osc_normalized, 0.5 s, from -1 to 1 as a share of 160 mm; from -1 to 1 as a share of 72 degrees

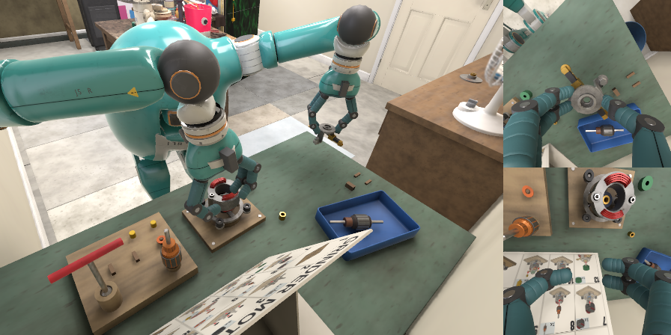R 568 -97 163, 10 19 -98, -21 96 16, 35, tips 0 -27 129, 12 25 131, -12 26 130. L 461 248 158, 0 -1 -100, 57 82 -1, 35, tips 0 26 146, 12 -25 146, -12 -26 147. Base. Camera 854 -263 526, -62 45 -65, 54 84 7

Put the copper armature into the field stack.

[-0.154, -0.567, 0.006, -0.141, 0.010, 0.650, 0.43, 0.000, 0.000, 0.000, 0.000, 0.000, 0.000, 0.000, 0.000, 0.000, 0.000, 0.000, 0.000, 0.000, 0.000, 0.000, 0.68, 0.000, 0.000, 0.000, 0.000, 0.000, 0.000, 0.000, 0.000, 0.000, 0.000, 0.000, 0.000]
